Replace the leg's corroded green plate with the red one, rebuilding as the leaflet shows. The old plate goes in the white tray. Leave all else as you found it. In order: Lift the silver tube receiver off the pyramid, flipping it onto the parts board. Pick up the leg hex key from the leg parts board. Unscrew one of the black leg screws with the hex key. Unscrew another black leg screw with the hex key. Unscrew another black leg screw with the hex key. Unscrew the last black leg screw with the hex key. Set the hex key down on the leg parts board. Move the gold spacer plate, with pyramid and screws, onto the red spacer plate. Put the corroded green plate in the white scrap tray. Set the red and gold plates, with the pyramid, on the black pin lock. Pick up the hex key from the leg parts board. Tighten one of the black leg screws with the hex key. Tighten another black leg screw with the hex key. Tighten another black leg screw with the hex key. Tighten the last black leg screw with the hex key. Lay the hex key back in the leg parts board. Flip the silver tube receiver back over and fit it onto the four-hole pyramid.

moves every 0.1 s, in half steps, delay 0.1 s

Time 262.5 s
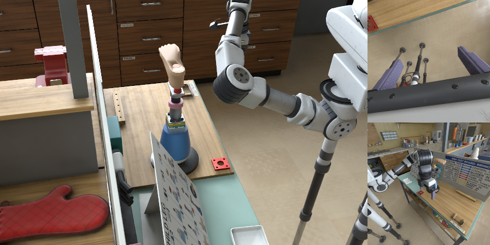C539 R555706588501600500485500599110e540672502

hold
R500496500
R500484500e500484500
R500466500e500466500
R500450500e500452500
R500442500e502448502
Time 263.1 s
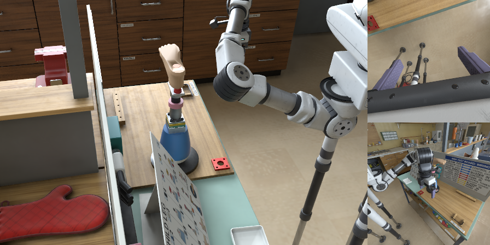C539 R555700588501600500485500599110e540666502

R500448500e502452502
R500456500e500458500
R500460500e500458500
R500458500e500456500
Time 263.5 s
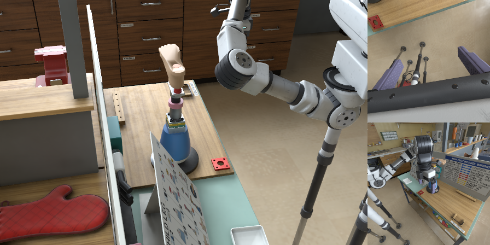C539 R555690588501600500485500599110e541657502

R500458500e500456500
R500464500e498460498
R500478500e498472498
hold
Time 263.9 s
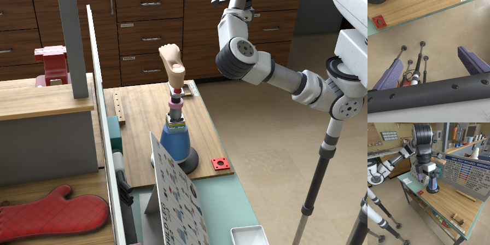C539 R555683588500600500485500599110e540649502

hold
hold
hold
hold
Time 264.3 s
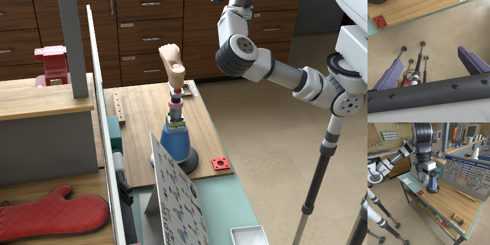C539 R555683588501600500485500599110e540649502

R500500500
B498497500
B495491501
B491484502
B488478503
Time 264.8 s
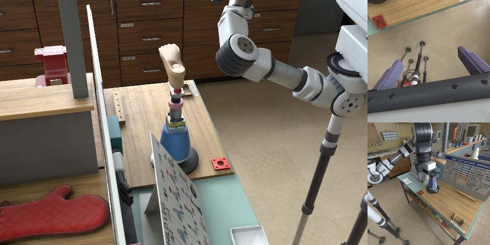C539 R556683591501600500485500599110e542649505

B484473504
B481468504
B479463505
B478459505
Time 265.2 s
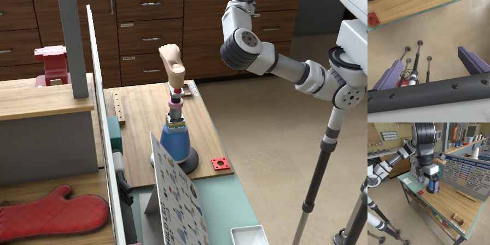C539 R559683601501600500484500599110e547649517

B476457505
B475456505
B474455506
B474455506
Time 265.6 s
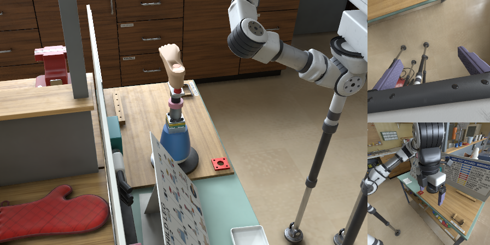C539 R565683618501600500482500598110e554649534

B475456506
B476458505
B478461505
B480464504
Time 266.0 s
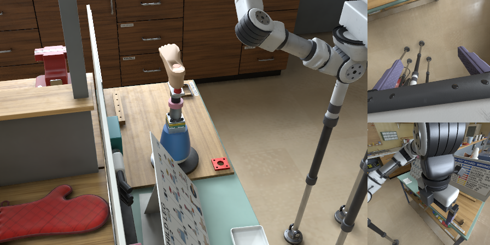C539 R571683637501600500481500598110e560649550

B482469504
B485474503
B488480503
B492486502
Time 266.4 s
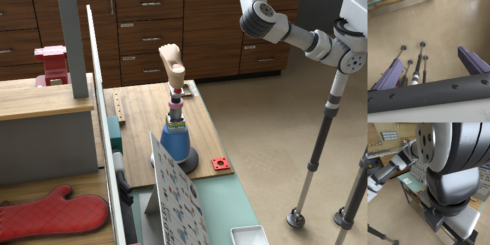C539 R574683647500600500480500598110e565649561

B496492501
hold
hold
hold
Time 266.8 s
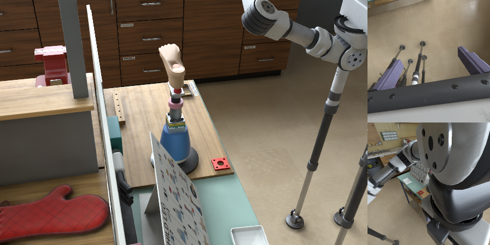C539 R575683649501600500479500598110e565649563

hold
hold
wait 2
E508502
E528506
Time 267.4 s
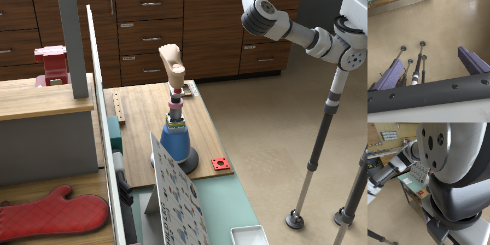C539 R575683649501600500479500598110e565649563

E552511
E563513
E553511
hold
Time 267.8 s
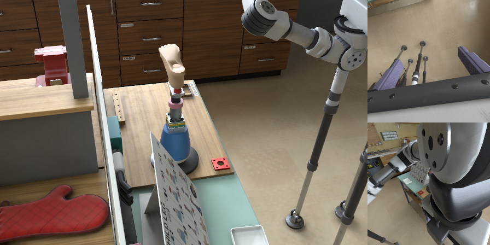C539 R575683649501600500479500598110e565649563

hold
hold
hold
hold
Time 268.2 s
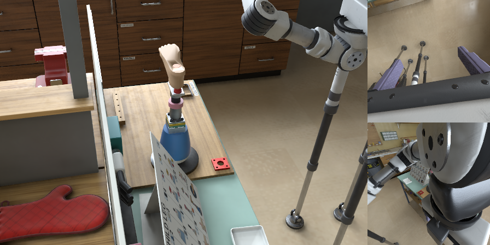C539 R575683649501600500479500598110e565649563

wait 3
R498504502502496498500
R498512502505488495500
R495520503508480492500e500506480
R493526505510472490500e502506472
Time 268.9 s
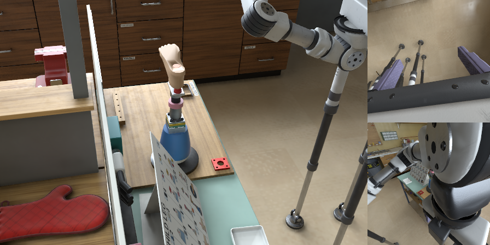C539 R574686650504600504470497595110e565650561

R489530506515464487500e504508464
R487536505518456483500e504516456
R485540505521448478500e505522448
R484542507522442474500e509522442
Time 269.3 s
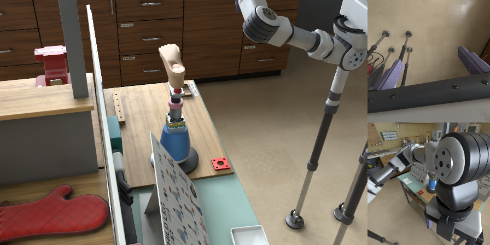C539 R572692651512598517445492583110e566653552

R480542506523434470500e514520437
R474540507526428465500e517524430
R469540503529420459500e523528425
R463534500531416453500e528532418
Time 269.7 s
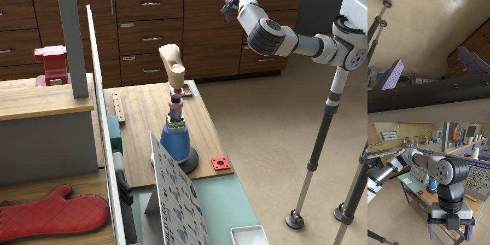C539 R566701652520587545408502539110e569658539

R458528497532410448500e535532416
R449522491535406442500e538540418
R438516482538404437500e547538414
R431510470542404431500
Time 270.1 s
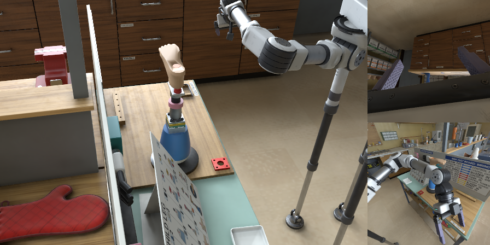C539 R557705651515568572407534488110e577665523

R421502458546404428500
R416498443551404425500
R412496425556404424500e576536423
R410498407559406425500e581534428
